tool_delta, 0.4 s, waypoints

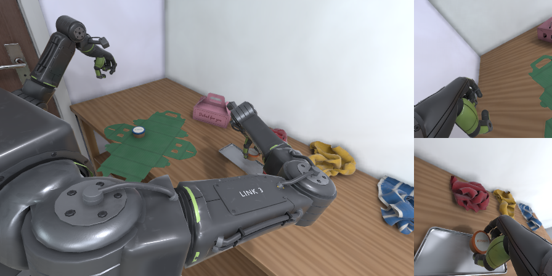R 236 492 566, 0 100 0, 92 0 39, 27, tips 15 18 124, 15 75 125, 6 45 63, -10 42 56, -22 41 51. L -378 369 834, 0 100 2, -27 2 -96, 18, tips 17 -24 106, 17 -70 108, 6 -44 75, -10 -40 66, -21 -39 59. Base. Camera 540, 8 61 79, 99 -12 0

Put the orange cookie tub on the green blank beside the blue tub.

R547423484500500482485t501511499i501490498m500499501r500501499l500500500 L499500500500500500501t500500500i500500500m500500500r501500500l500500500 B500501500
